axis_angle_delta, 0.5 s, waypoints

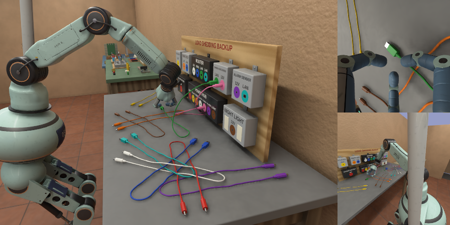R 544 3 44, 0 67 -74, 1 -74 -67, 27, tips 0 -21 133, 18 11 133, -19 11 133. Base. Camera 302 -1107 424, 22 91 -35, 97 -25 -4

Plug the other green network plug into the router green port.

position: 0.1 2.6 -3.2; rotation: -0.13 -0.20 0.97 0.9; gripper: 2.7; thumb: 0.0 -0.1 0.0; index: 0.0 0.0 0.0; middle: 0.0 0.0 0.0
